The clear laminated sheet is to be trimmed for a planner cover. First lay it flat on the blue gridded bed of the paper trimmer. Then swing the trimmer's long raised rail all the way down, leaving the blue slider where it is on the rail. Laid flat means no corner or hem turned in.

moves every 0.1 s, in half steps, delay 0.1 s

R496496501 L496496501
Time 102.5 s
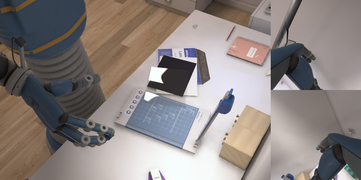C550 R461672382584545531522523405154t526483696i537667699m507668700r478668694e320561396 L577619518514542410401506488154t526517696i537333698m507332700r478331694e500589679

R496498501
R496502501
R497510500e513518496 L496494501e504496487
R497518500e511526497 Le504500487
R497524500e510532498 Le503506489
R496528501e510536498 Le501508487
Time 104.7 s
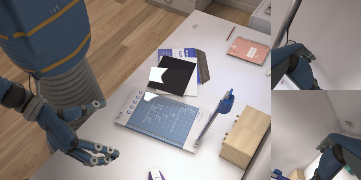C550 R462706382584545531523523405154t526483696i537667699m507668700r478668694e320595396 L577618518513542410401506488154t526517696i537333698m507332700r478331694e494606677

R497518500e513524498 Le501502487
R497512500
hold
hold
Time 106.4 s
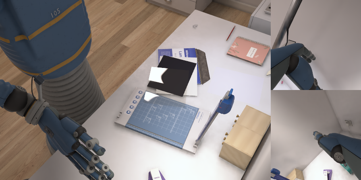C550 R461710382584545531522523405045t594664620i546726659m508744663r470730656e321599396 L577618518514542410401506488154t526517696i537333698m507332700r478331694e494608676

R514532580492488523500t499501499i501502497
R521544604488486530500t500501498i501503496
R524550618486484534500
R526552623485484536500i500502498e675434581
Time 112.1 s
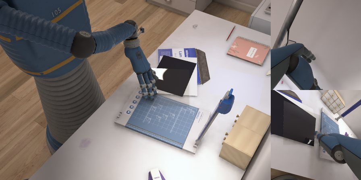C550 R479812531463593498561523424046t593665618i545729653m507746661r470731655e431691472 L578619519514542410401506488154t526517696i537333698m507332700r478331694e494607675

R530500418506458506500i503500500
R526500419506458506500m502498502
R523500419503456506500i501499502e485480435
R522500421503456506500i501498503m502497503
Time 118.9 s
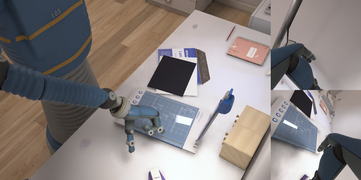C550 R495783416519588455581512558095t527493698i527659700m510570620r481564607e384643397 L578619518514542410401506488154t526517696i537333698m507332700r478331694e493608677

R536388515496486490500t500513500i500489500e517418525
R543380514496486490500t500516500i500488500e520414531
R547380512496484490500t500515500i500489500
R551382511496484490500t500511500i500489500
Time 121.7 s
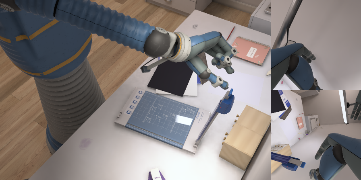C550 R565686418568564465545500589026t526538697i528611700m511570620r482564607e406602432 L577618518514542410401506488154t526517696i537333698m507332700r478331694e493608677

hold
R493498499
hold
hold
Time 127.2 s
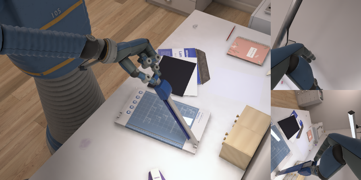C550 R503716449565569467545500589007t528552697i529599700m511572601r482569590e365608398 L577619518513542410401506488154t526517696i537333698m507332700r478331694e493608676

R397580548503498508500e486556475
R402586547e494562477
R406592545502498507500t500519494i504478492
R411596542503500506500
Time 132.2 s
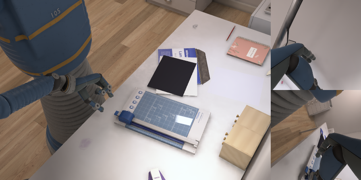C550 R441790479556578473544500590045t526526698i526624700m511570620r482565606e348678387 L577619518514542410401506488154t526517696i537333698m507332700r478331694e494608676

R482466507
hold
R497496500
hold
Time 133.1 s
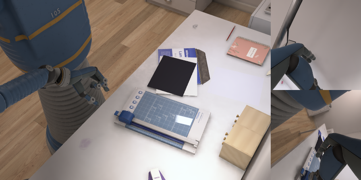C550 R438782481555579472544500590045t526526698i526624700m511570620r482565606e348672385 L577619518514542410401506488154t526517696i537333698m507332700r478331694e494608676

hold
hold
R497498500
hold
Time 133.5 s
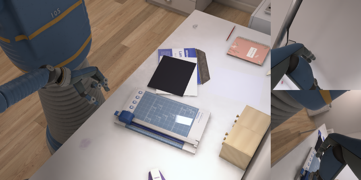C550 R438782481555579472544500590045t526526698i526624700m511570620r482565606e348672386 L578619518514542410401506488154t526517696i537333698m507332700r478331694e494608676

hold
hold
hold
hold
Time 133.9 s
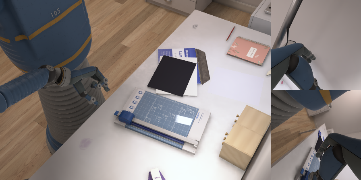C550 R438783481555579472544500590045t526526698i526624700m511570620r482565606e348673386 L577619518514542410401506488154t526517696i537333698m507332700r478331694e494608676

hold
hold
hold
hold
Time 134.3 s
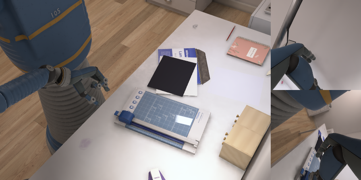C550 R438783481555579472544500590045t526526698i526624700m511570620r482565606e348673386 L578619518514542410401506488154t526517696i537333698m507332700r478331694e494608676

done
